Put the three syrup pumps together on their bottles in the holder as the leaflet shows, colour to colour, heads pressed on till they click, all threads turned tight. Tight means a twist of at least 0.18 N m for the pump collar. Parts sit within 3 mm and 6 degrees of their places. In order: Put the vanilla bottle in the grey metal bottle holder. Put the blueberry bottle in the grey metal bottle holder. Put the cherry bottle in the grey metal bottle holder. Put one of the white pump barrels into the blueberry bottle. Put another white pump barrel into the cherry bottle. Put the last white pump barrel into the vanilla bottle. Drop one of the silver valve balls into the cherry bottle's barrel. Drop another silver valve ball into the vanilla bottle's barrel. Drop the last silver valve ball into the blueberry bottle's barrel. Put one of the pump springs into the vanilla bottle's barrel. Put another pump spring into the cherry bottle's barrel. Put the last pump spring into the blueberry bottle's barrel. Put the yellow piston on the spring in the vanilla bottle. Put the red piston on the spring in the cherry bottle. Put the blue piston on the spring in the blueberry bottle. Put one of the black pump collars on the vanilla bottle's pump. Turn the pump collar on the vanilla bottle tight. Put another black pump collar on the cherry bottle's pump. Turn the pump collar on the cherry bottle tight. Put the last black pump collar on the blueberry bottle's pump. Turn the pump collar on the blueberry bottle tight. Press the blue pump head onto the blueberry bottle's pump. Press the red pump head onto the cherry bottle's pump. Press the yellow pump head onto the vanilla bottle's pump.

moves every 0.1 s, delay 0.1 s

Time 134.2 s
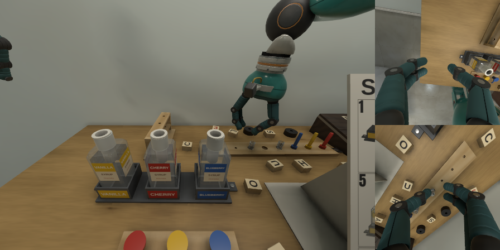C530 R550551326496600504431494572023t500480645i512519646m488519646e603464279 L410511311500600500600500508040t500529645i512472647m488472646e374449246 E500530

R519521507
R508516503
R501508501
R499503500
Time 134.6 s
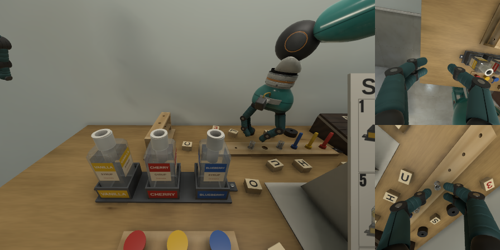C530 R557559329496600505431493572023t500480645i512519646m488519646e606468277 L410511311500600500600500508040t500529645i512472647m488472646e374449246 E500530

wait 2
R500500500
hold
R501504500
R502510500499500500500
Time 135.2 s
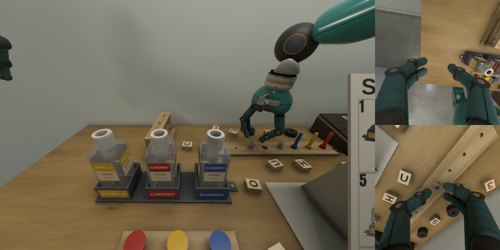C530 R557560329496600505431493572023t500480645i512519646m488519646e606469277 L410511311500600500600500508040t500529645i512472647m488472646e374449246 E500530

R502515500
R501516500
R500512500
R500506500
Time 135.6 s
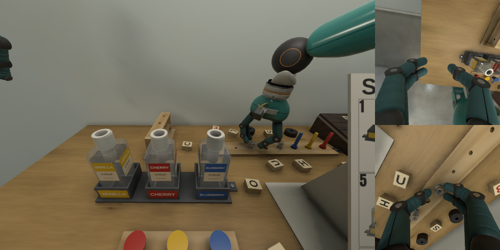C530 R558566329496600504431494572023t500480645i512519646m488519646e605472278 L410511311500600500600500508040t500529645i512472647m488472646e374449246 E500530

R500502500
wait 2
Rt500505500i500495500m500495500
hold
Rt500505500
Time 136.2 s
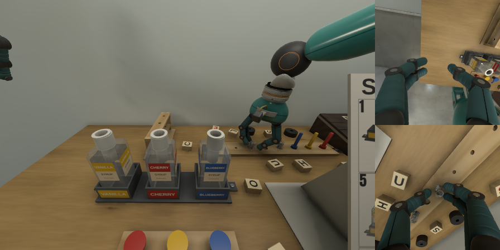C530 R558567329496600504431494572021t500480646i512519646m488519646e605474278 L410511311500600500600500508040t500529645i512472647m488472646e374449246 E500530

Rt500505500i500495500m500495500
Rt500505500i500495500m500495500
Rt500505500m500495500
Rt500500499i500495500m500500499
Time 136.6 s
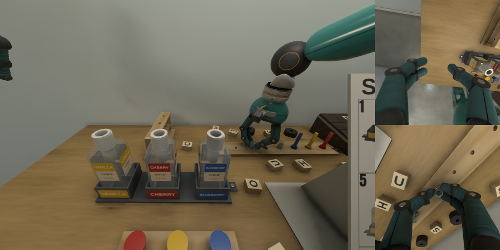C530 R558567329496600504431494572010t500486646i512513647m488513647e605474278 L410511311500600500600500508040t500529645i512472647m488472646e374449246 E500530

Rt500499499i500495500m500500499
Ri500495500
Rt500502500i500500499m500498500
Rt500506498i500499499m500496499
